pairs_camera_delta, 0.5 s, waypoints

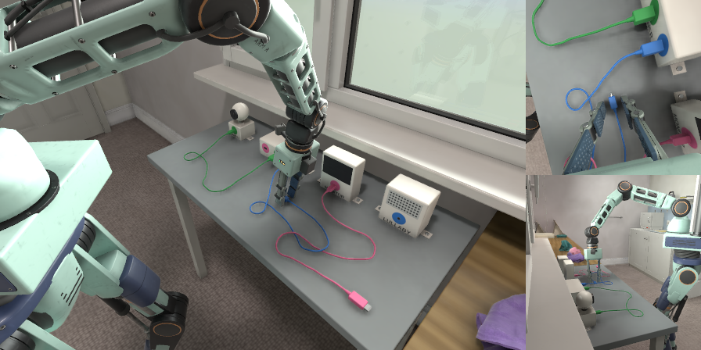R 65 54 830, -9 69 72, 73 -44 52, 36. Base. Camera 578, -5 -79 -61

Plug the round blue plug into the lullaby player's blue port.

position x=+0 y=+2 z=+2 rotation rx=+0.0 ry=-0.1 rz=+0.0 grip=-36 | base forward=+0 left=+0 turn_left=+0.0
